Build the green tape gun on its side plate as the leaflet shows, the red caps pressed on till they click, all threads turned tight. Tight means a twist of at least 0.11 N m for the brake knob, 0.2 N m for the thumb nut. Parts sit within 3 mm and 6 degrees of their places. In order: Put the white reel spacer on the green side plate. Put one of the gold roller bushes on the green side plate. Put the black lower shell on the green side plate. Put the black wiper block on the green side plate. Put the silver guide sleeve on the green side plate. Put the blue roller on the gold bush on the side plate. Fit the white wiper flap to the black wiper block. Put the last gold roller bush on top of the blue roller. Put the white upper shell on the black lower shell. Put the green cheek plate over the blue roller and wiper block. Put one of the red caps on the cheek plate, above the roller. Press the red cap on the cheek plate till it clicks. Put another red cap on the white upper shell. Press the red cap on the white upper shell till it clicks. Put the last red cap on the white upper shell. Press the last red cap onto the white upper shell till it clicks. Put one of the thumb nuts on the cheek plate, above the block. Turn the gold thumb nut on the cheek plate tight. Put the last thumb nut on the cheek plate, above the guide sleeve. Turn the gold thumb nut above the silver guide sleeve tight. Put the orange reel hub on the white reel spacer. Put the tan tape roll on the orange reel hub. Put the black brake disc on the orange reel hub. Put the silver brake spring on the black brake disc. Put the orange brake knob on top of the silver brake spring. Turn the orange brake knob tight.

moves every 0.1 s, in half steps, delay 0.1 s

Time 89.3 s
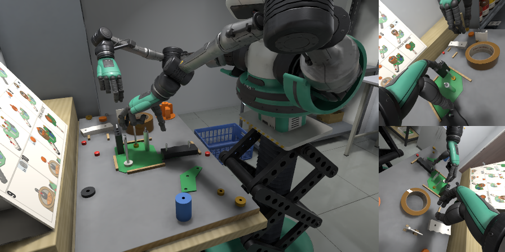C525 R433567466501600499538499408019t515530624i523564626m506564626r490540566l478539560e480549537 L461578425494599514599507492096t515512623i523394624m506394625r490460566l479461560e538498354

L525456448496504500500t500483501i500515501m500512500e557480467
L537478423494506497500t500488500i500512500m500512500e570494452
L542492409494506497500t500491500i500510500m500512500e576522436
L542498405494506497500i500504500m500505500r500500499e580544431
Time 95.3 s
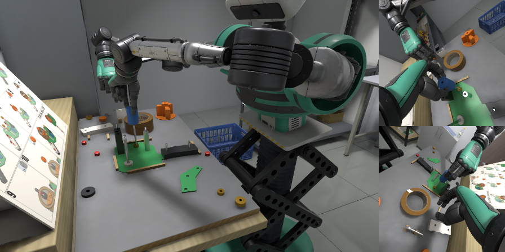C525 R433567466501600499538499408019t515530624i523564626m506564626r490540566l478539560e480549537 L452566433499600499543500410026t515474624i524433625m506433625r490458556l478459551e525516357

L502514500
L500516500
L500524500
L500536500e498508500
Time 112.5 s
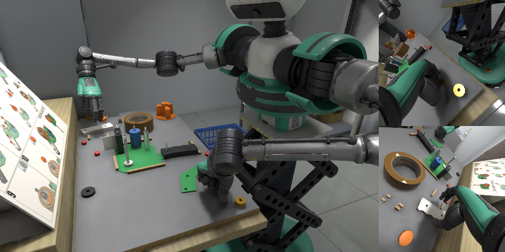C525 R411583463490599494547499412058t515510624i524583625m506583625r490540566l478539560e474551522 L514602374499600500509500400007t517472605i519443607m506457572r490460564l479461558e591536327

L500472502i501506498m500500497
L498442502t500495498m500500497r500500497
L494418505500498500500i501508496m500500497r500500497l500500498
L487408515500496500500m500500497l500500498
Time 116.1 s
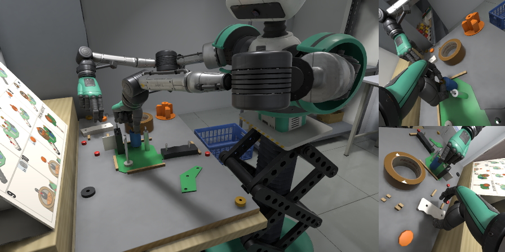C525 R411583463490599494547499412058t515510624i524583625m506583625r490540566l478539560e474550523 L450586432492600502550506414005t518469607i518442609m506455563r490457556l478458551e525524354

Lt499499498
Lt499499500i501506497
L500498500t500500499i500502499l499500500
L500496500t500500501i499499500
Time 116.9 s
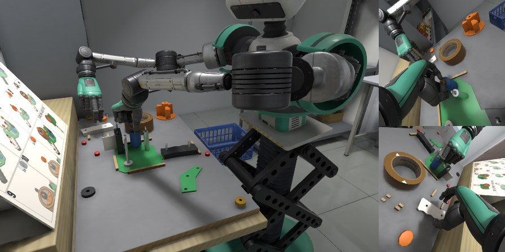C525 R411583463490599494547499412058t515510624i524583625m506583625r490540566l478539560e474550523 L450584432492600502550506414008t518471607i518440609m506455563r490457556l477458551e526523354

L500484500i499493499m500501506r500500503l501501503
Lt499501499m500502507r500502506l501502505
Lt500499499m500501507r500501503l501501503
Lt500498499m500500506r500503504l501502503
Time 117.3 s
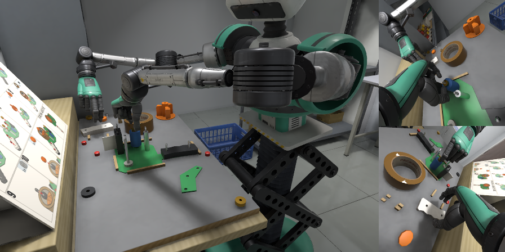C525 R411583463490599494547499412058t515510624i524583625m506583625r490540566l478539560e474550523 L450582432492600502550506414016t517476607i517433608m506456568r490458559l478459554e526522354

R500502500 L502496498t500502499i500497499r500501505l501501503
R500514498500498500500 L511476489t499506500i499494500e511484491
R500526498 L524456476i499494500m500500501r500500502e526472478
R500530498 L544454454498500498500t499504500r500500501l500500502
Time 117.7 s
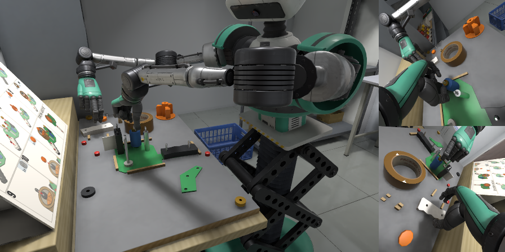C525 R411585463490599494547499412058t515510624i524583625m506583625r490540566l478539560e474551522 L451580431492600502550506414018t517476606i517430608m506457573r490460565l479461558e527521353

R500526498 L562464435
R502518498 L571470426
L571470424500500498500e581496443
R500498500 L571472426498500496500e582496451
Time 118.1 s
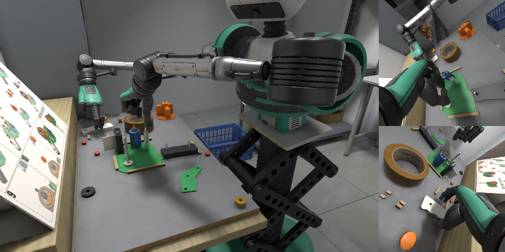C525 R411591462490599494548499412058t515510624i524583625m506583625r490540566l478539560e474553522 L463572419493600502551505414024t516480606i516426608m506457574r490460566l478461560e540518342

L571472426e586502459
L571470426498500496500
L571472426
L571472424498502496500
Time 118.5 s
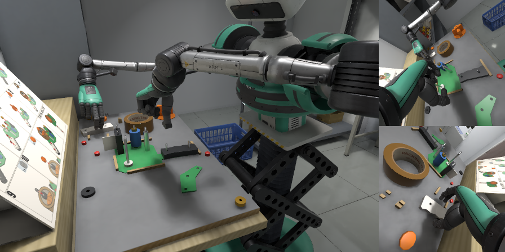C525 R411590462490599494548499412058t515510624i524583625m506583625r490540566l478539560e474553522 L480565401494600501551504414024t516480606i516426608m506457574r490460566l478461560e564519330

L571472424498502496500
L571470424498500496500
L571470426498500496500
L571470426
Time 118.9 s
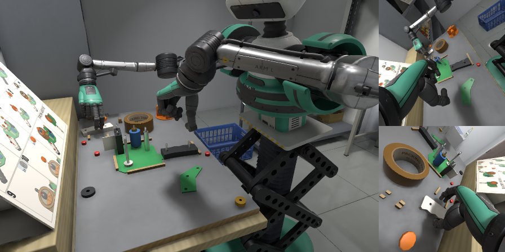C525 R411590462490599494548499412058t515510624i524583625m506583625r490540566l478539560e474553522 L493560387496600501551503414024t516480606i516426608m506457574r490460566l478461560e579524327

L569470424498502496500
L569472424
L566474427498500496500
L555486440498500496500
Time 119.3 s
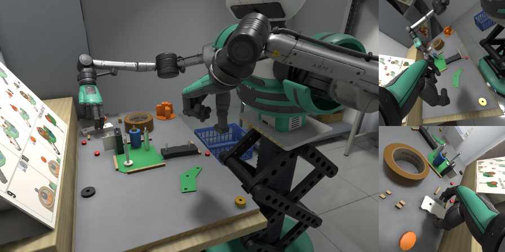C525 R411590462490599494548499412058t515510624i524583625m506583625r490540566l478539560e474553522 L508554371497600500551502414024t516480606i516426608m506457574r490460566l478461560e596529328

L538500457
L520506478
L507502493498500498500
hold
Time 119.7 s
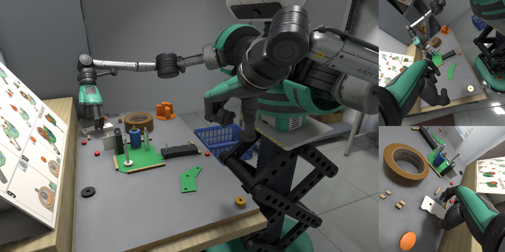C525 R411590462490599494548499412058t515510624i524583625m506583625r490540566l478539560e474553522 L517552362498600500551501414024t516480606i516426608m506457574r490460566l478461560e605533330

hold
R500510500498500500500t500504500i500497500m500497500
R502522500t500509500i500492500m500491500
R502524500t500513500i500488500m500488500
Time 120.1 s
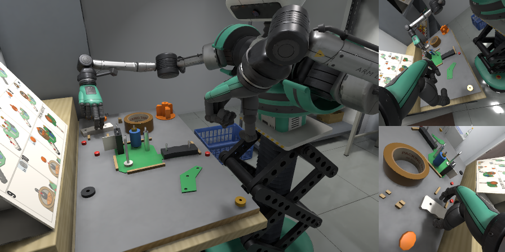C525 R411592462490599493547499412055t515512624i524582625m506582625r490540566l478539560e475554522 L517552361499600499551500414024t516480606i516426608m506457574r490460566l478461560e605533330

R500520502t500511500i500488500m500488500
R500512500t500509500i500495500m500495500
Rt500502500i500495500m500495500
R500500500500500502500t500503499i500498499m500497499
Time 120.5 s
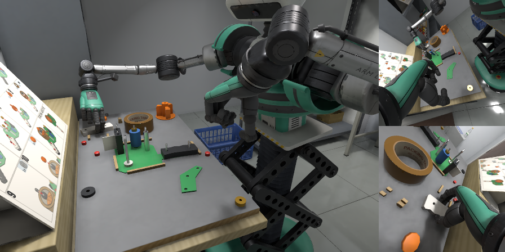C525 R411595462490599493548498412033t515522625i524571626m506570626r490540566l478539560e475555522 L517552362499600499551500414024t516480606i516426608m506457574r490460566l478461560e605533330

Rt501513496i499493498m500493497r500501498l501501498
Rt502523493i499489497m500490496r500500497
Rt502525493i499489497m500489496l501501497
Ri499487497m499488496r500500497
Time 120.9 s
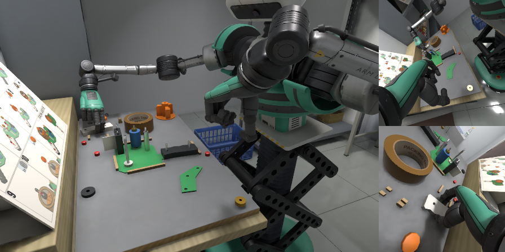C525 R411596462490599493548499412030t515524624i524569625m506569625r490541564l479540558e475555522 L517552362499600499551500414024t516480606i516426608m506457574r490460566l478461560e605533330

R502494500i498487497r500500497l501500498
R500470500l500500498
R500440500t503524493r500500497l500500498
R504412498
